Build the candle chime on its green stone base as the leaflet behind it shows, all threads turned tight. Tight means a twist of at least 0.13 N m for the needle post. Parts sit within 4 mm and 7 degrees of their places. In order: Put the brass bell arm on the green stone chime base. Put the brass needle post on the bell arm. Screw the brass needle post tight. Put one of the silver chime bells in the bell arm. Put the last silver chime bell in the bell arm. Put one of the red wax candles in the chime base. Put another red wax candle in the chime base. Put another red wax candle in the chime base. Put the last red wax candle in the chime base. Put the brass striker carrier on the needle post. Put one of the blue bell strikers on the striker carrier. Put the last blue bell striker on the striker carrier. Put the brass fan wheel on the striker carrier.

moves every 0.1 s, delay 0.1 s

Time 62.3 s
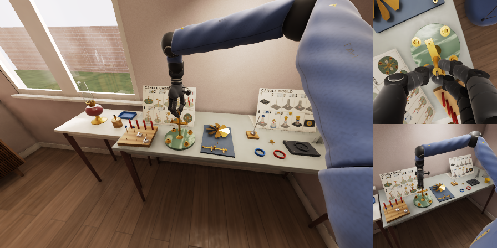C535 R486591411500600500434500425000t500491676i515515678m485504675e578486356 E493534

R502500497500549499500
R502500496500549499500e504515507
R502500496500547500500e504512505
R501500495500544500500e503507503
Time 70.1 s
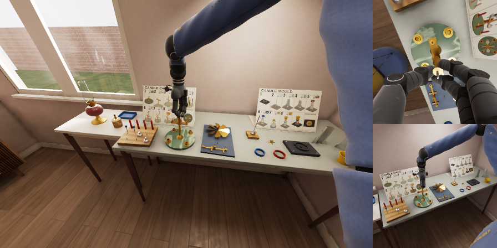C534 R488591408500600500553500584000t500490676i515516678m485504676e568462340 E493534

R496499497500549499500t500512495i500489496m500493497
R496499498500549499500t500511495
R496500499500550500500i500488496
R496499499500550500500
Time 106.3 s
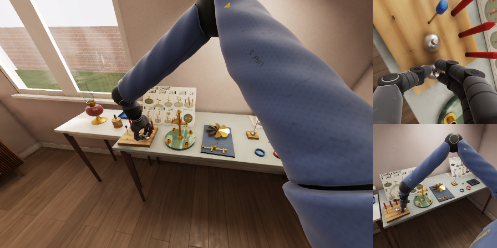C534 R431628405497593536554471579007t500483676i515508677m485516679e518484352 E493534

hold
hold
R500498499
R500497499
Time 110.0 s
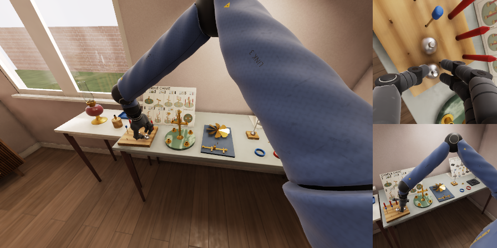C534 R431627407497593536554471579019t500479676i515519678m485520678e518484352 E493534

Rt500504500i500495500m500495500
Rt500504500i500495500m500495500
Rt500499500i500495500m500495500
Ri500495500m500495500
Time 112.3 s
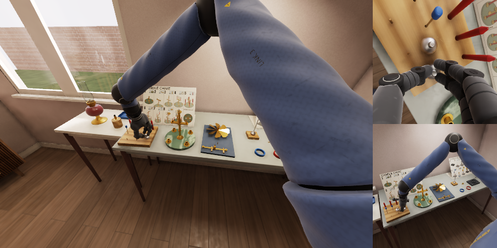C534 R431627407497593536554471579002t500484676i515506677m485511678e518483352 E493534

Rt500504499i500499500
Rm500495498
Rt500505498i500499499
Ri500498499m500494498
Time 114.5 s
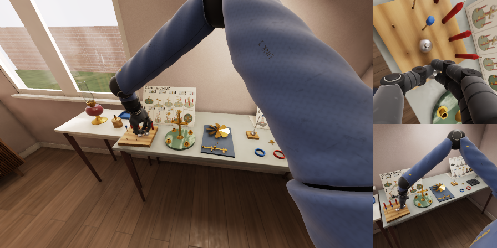C534 R432618407497593537554471579000t500486676i515501675m485511679e520479349 E493534

R527464502498500502500t500508497i500498500e535479493
R533463503498500502500e542479493
R538463504498500502500
R540464505498500502500t500509496i500498499m500488495
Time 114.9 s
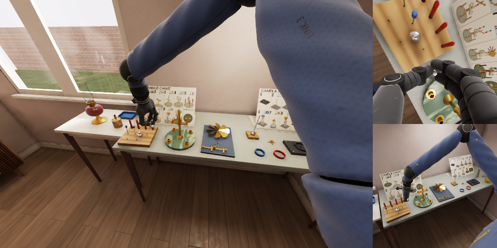C534 R444603409494593535555474580000t500486676i515501676m485511679e535469346 E493534

R541466504497500501500
R542470505498500501500
R540476504498500501500
R536484504498500501500e536495493
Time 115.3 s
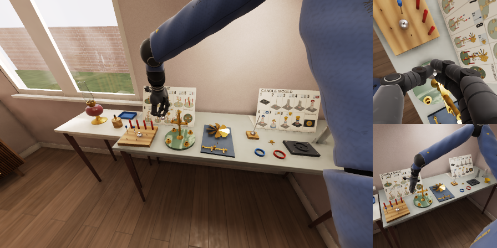C534 R462589411491594532555478580000t500486676i515500675m485511679e556462341 E493534

R528493502
R519501501e520506504
R510504501e515512509
R504503500e507508506
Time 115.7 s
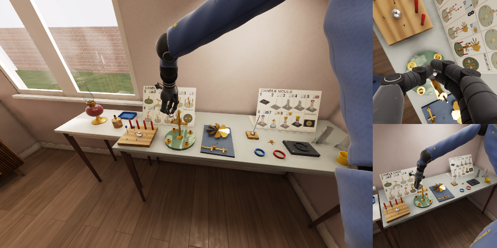C534 R474588412490595531555479581000t500486676i515500675m485511679e569461339 E493534

hold
hold
hold
hold
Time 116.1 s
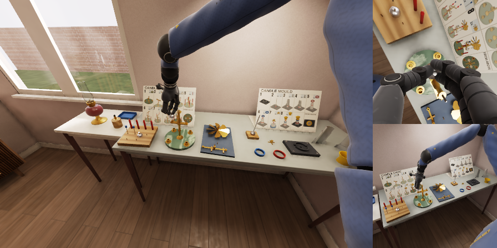C534 R474588412490595531555479581000t500486676i515500675m485511679e571462340 E493534

hold
R499501499499500502500
R500503499497500503500
R501504500497500503500
R500505500498500502500
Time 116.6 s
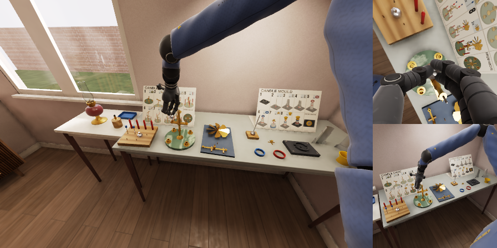C534 R474589412488595529556482581000t500486676i515500675m485511679e573464341 E493534

R500505499498500501500
R499504499
R499503499
R499503499
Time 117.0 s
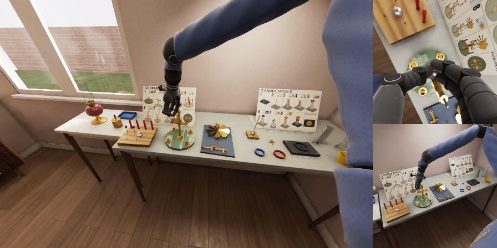C534 R474592412486596526556486582000t500486676i515500675m485511679e575466342 E493534

R499503499
R499504499
R499504498
R499504498
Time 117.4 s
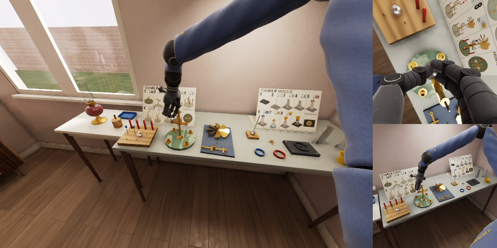C534 R474594412486595526556486582000t500486676i515500675m485511679e575467343 E493534

hold
R499500499
hold
hold
Rt500506498m500492497
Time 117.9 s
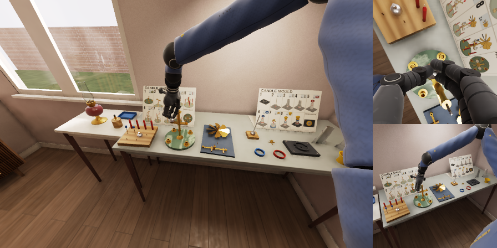C534 R474595412486595526556486582000t500486676i515500675m485511679e574468344 E493534

Rt500501500i500499500m500498500
Rt500499500i500501500m500501500
Rt500498500i500503500m500503500
Rt500496500i500504500m500504500
Rt500494500i500508501m500507500
Rt500489500i500517502m500511499
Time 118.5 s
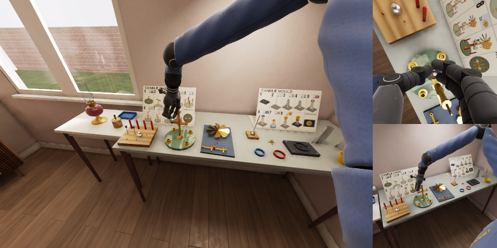C534 R474595412486596526556486582002t500484676i515502675m485513679e574468344 E493534

Rt500493500i500517502m500508499
Rt500497500
Ri500507501
R499497499
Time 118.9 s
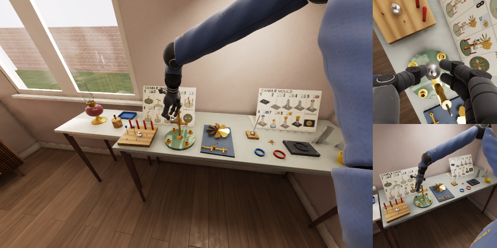C534 R474595412486595526556486582024t500475676i515519677m485523678e574468344 E493534

R499490499
R495485498501500500500
R483488498502500500500
R470496498503500501500
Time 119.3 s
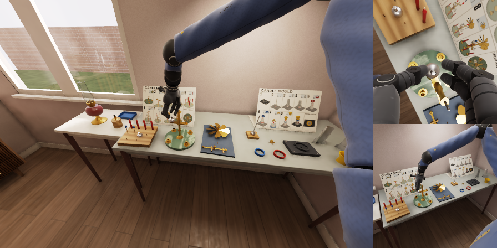C534 R474592412486595527556485582025t500476676i515522678m485523678e574466343 E493534

R459507499504500501500e467505509
R454516499506500501500e461508511
R452521497507499501500i500501500e459512513
R452522497508499502500e460515512
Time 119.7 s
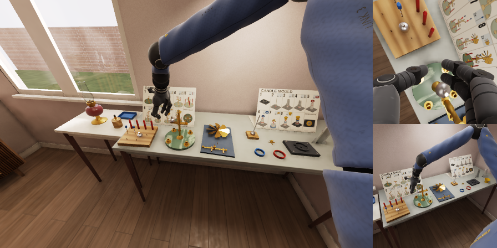C534 R458595412485593532556481581025t500476676i515522678m485523678e561467346 E493534

R453523497508499502500e459517512
R454524498508499502500e457518511
R454524498507499502500e457519510
R457523497507500502500e459520508
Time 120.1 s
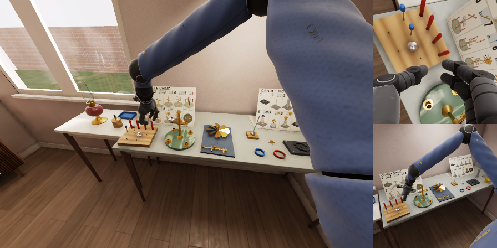C534 R438605412483589542555474579025t500476676i515523678m485523678e542474350 E493534

R463521497506500502500e464519506
R470516498505499502500
R478511499
R485507499
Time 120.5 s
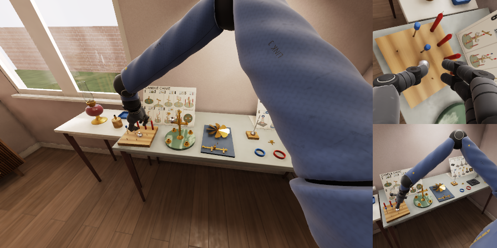C534 R422614412481585548556469577025t500476676i515523678m485523678e526481352 E493534

R492503499501500500500
hold
hold
hold
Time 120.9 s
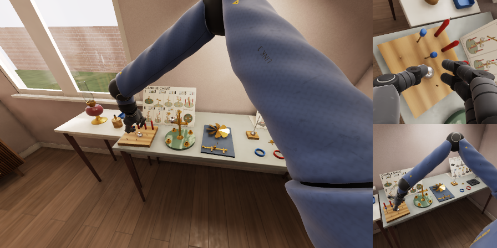C534 R418616412480585549556468577025t500476676i515523678m485523678e522483352 E493534

R499495496500502500500
R499492492500504500500
R498491488500506500500
R497494485500507500500
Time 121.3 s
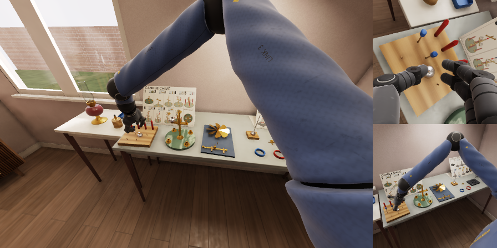C534 R418615411482585550558469575025t500476676i515523678m485523678e521482352 E493534

R496498484500508500500
R497502485500507500500
R498505488500506499500
R499506492500504499500
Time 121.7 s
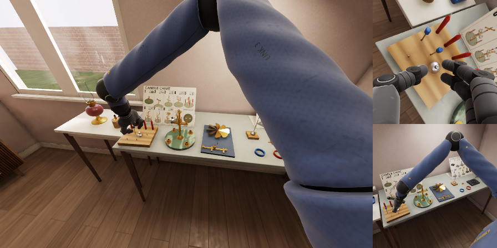C534 R417614405487585551566469569025t500476676i515523678m485523678e516481350 E493534

R499503495500502500500
hold
hold
R499499499
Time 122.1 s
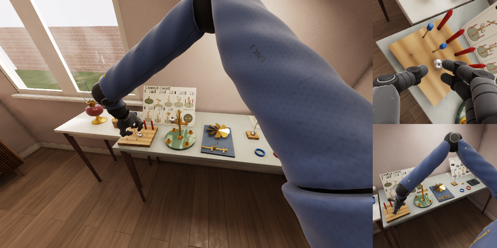C534 R417616403489585552568469566025t500476676i515523678m485523678e514482349 E493534

hold
hold
R499495496500499500500
R498492492500497500500
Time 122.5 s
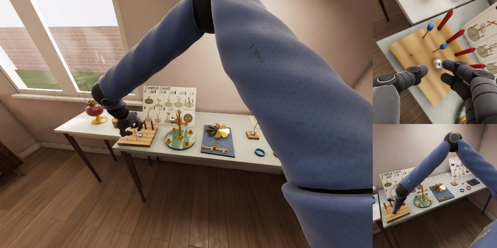C534 R416616403489585552568469566025t500476676i515523678m485523678e514482349 E493534

R497492488500494499500
R497495485500492499500
R496499484500492500500
R496503485500493500500
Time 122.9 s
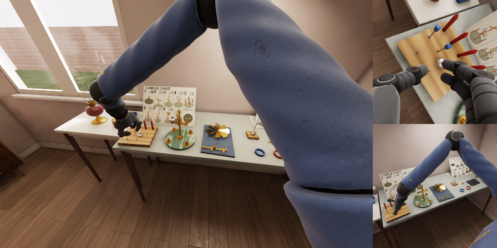C534 R415614398485585551563468571025t500476676i515523678m485523678e516479348 E493534

R497505489500495500500
R498506491500496500500
R498504495e500503502
Re500501501
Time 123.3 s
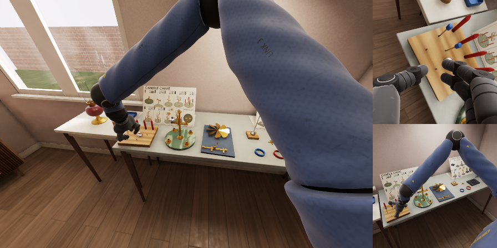C534 R414616393481585549556468576025t500476676i515523678m485523678e517479349 E493534

hold
hold
R500495496499498500500
R500491492499496500500
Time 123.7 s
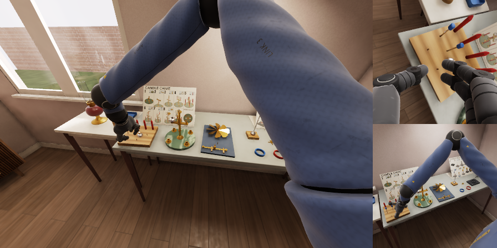C534 R414616393481585549556468577025t500476676i515523678m485523678e516479348 E493534

R500491487500494500500
R499494483500493500500
R498498483500492500500
R498502484500493499500
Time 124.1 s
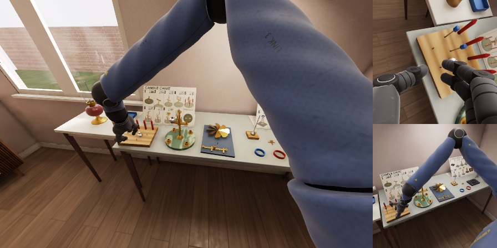C534 R414614388477585547550469581025t500476676i515523678m485523678e520476348 E493534

R499505488500494499500
R499506491499496500500
R499504495
hold
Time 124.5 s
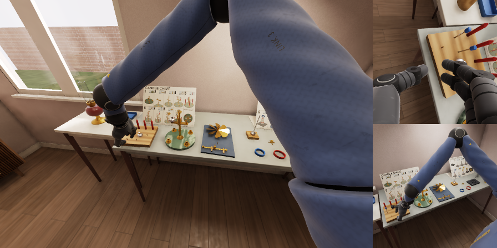C534 R413616383473585544542469585025t500476676i515523678m485523678e521477348 E493534

R500499499
hold
R500499501
R500496507500502500500
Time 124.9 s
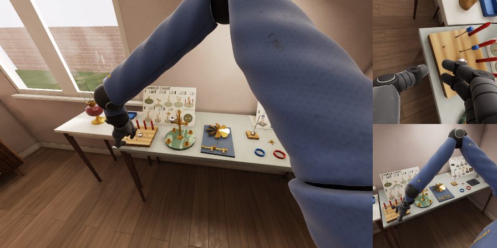C534 R413616383473586544542469585025t500476676i515523678m485523678e522477349 E493534

R501493514498506500500
R502492522496513499500e493503500
R502494529495519498500e484506499
R502496536495526498500
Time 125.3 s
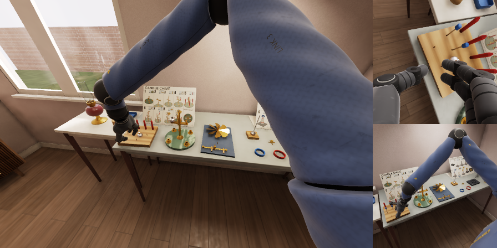C534 R414614391480588544553472580025t500476676i515523678m485523678e521477349 E493534

R503499540496530498500
R503502537498527498500
R502503531499522498500
R502504523500515498500
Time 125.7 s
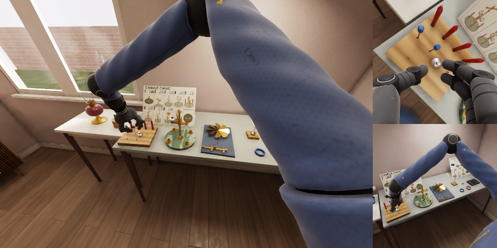C534 R417614407499591542580476555025t500476676i515523678m485523678e511483349 E493534

R502505515501509498500
R501503507
R499500501501501500500
hold
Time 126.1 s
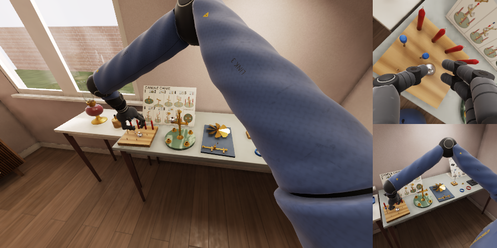C534 R418616413506591542586474545025t500476676i515523678m485523678e505489350 E493534

hold
R501506500
R501513501e500516510
R501516501e503524515
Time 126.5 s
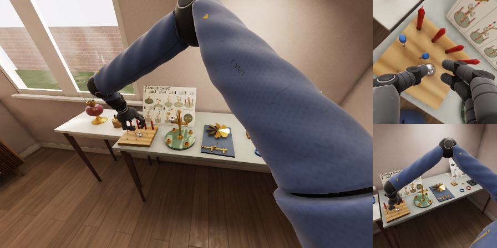C534 R418618414506591542586474545025t500476676i515523678m485523678e505489351 E493534

R501515500e502521512
R500513499501500500500e498515507
R500510498
R500506498
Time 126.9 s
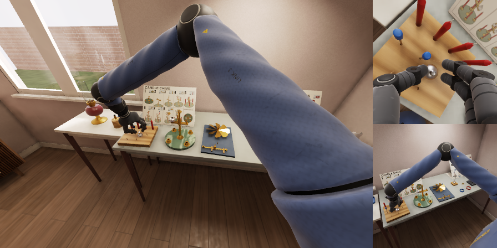C535 R418625414506590542586474544025t500476676i515523678m485523678e505496355 E493534

hold
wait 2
R499498499t500504500i500496500m500494499
hold
R499499499t500504500i500496500
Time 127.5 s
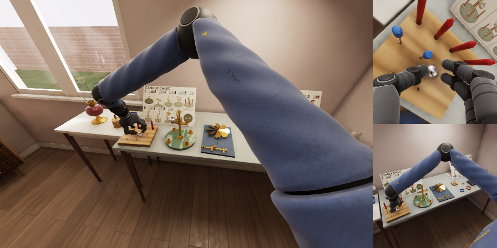C534 R418626414506590543586474544024t500476676i515522678m485522678e505497355 E493534

Rt500504500i500495500m500495500
Rt500504500
Rt500504500i500495500m500496500
Rt500504500i500495500m500496500
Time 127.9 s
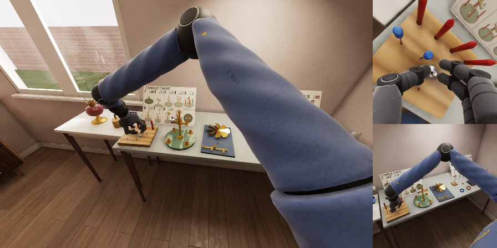C534 R418626414506590542586474544012t500482676i515517678m485516678e505498355 E493534

Rt500504500i500495500m500496500
Rt500504500i500495500m500496500
Rt500499500i500495500m500501500
Rt500499500i500498500m500499500
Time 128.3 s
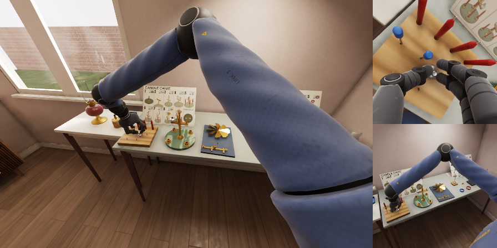C534 R418626414506590543586474544004t500486676i515511678m485513678e505498355 E493534

Rt500504499i500498499m500496499
Rt500509497i500496498m500493498
Rt500511496i500494497m500491497
Rm500491496
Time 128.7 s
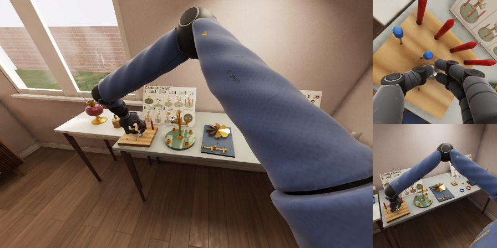C534 R418626414506590542586474544001t500487676i515508677m485512678e505498355 E493534

Ri500496498m500489495
hold
Rm500489496
R500498499
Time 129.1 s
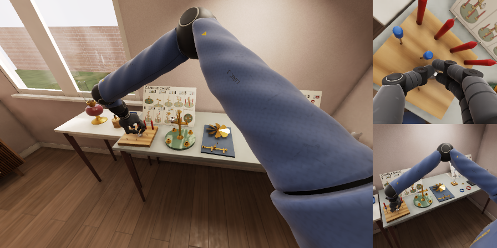C534 R418626414506590542586474544000t500488676i515503675m485512678e505498355 E493534

R500494499
R500489499
R500484499
R501480499
